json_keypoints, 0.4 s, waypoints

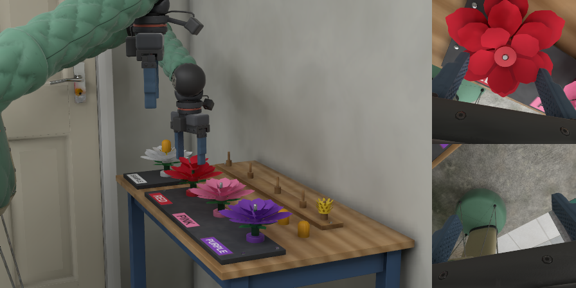R 547 -372 362, 0 0 -100, 0 -100 0, 110. L 620 155 118, 0 -1 -100, 62 -79 1, 81. Camera 612 -1720 565, 4 98 -21, 100 -4 -1
{"right": {"points": [547.3, -372.0, 481.9, 547.1, -307.1, 361.9, 547.1, -437.1, 361.9]}, "left": {"points": [619.6, 156.2, 238.1, 651.3, 115.7, 118.5, 589.1, 195.1, 117.7]}}

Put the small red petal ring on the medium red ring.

{"right": {"points": [547.5, -372.3, 481.6, 547.4, -307.4, 361.5, 547.3, -437.4, 361.7]}, "left": {"points": [619.8, 155.8, 232.7, 647.7, 119.8, 112.9, 592.2, 190.5, 112.5]}}
